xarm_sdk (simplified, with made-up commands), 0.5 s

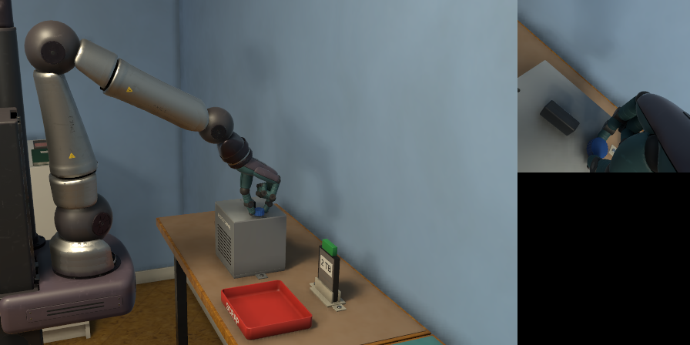R 445 -5 1001, -1 0 -100, 99 11 -1, 8, tips 17 31 124, 16 64 125, 7 45 63, -10 42 56, -22 41 51. Camera -39 -1246 1493, 35 89 -29, 93 -36 1
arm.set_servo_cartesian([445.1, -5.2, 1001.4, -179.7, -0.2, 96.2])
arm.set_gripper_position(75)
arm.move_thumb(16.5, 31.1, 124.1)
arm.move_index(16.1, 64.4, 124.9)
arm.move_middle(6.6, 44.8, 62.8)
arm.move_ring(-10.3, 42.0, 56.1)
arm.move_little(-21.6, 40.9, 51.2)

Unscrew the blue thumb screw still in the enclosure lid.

arm.set_servo_cartesian([445.2, -4.4, 1001.9, -180.1, -0.2, 136.7])
arm.set_gripper_position(0)
arm.move_thumb(20.4, 58.2, 113.3)
arm.move_index(19.7, 39.2, 114.7)
arm.move_middle(6.6, 44.9, 62.8)
arm.move_ring(-10.5, 42.3, 55.6)
arm.move_little(-21.6, 41.9, 51.2)
